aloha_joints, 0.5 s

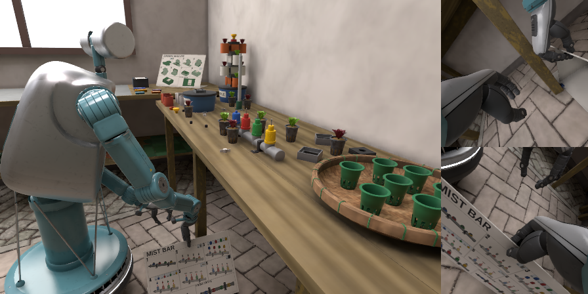R joints 47 9 -53 46 -139 47 122, 471 -132 240, -4 -39 -92, 10 91 -39, 0, tips 14 39 123, 22 51 125, 7 51 125. L joints 12 0 -41 70 -69 -39 87, 412 43 281, 17 1 -98, -98 -2 -17, 33, tips 15 -23 124, 24 -71 126, 6 -71 126. Torso joints 25. Base. Camera 120 -1061 1078, 46 82 -34, 87 -49 1
[0.202, -0.004, -0.715, 1.226, -1.212, -0.687, 1.526, 0.35, 0.015, -0.023, 0.124, 0.024, -0.071, 0.126, 0.006, -0.071, 0.126, 0.823, 0.151, -0.932, 0.800, -2.426, 0.815, 2.122, 0.00, 0.014, 0.039, 0.123, 0.022, 0.051, 0.125, 0.007, 0.051, 0.125, 0.025, 0.000, 0.000, 0.000]

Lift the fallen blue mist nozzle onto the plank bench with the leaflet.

[0.202, -0.004, -0.715, 1.226, -1.212, -0.686, 1.526, 0.35, 0.016, -0.023, 0.124, 0.024, -0.071, 0.126, 0.006, -0.071, 0.126, 0.840, 0.134, -0.929, 0.764, -2.416, 0.810, 2.105, 0.00, 0.016, 0.069, 0.108, 0.019, 0.034, 0.117, 0.004, 0.036, 0.116, 0.025, 0.000, 0.000, 0.000]
